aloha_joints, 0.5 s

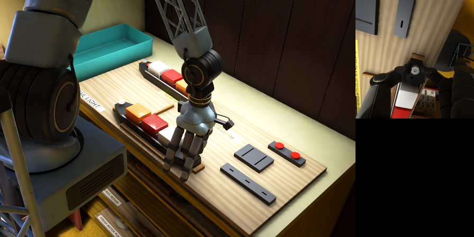R joints -27 46 -41 137 80 28 91, 483 -72 76, 0 0 -100, -99 -11 0, 18, tips 0 -20 175, 30 108 171, 0 21 178, -30 104 172. Torso joints 638. Base. Camera -221 -559 827, 63 50 -60, 64 -76 4
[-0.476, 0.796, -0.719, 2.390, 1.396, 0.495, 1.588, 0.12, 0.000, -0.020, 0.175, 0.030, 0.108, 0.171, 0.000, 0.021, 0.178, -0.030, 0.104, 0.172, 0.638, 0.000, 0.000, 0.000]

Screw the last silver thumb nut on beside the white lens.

[-0.542, 0.836, -0.792, 2.388, 1.427, 0.561, 2.429, 0.02, 0.000, -0.013, 0.173, 0.030, 0.108, 0.170, 0.000, 0.005, 0.172, -0.030, 0.095, 0.176, 0.637, 0.000, 0.000, 0.000]
